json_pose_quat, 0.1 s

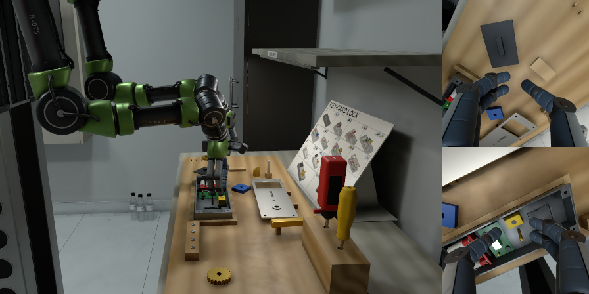R 489 -71 70, 2 -11 -99, -35 -93 9, 43, tips 0 -31 145, 12 30 147, -12 29 147. L 516 187 96, 0 -1 -100, 82 57 -1, 17, tips 0 18 145, 12 -16 146, -12 -17 146. Base. Camera 439 -1056 465, 5 96 -27, 100 -5 0
{"right": {"position": [0.489, -0.071, 0.070], "rotation": [0.050, 0.983, -0.175, 0.019], "gripper": 0.043, "thumb": [0.000, -0.031, 0.145], "index": [0.012, 0.030, 0.147], "middle": [-0.012, 0.029, 0.147]}, "left": {"position": [0.516, 0.187, 0.096], "rotation": [0.001, 0.464, 0.886, -0.004], "gripper": 0.017, "thumb": [0.000, 0.018, 0.145], "index": [0.012, -0.016, 0.146], "middle": [-0.012, -0.017, 0.146]}, "base": [0.000, 0.000, 0.000]}

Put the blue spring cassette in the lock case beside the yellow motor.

{"right": {"position": [0.489, -0.071, 0.087], "index": [0.012, 0.031, 0.147]}, "left": {"position": [0.516, 0.187, 0.112], "gripper": 0.018, "index": [0.012, -0.017, 0.146]}, "base": [0.000, 0.000, 0.001]}
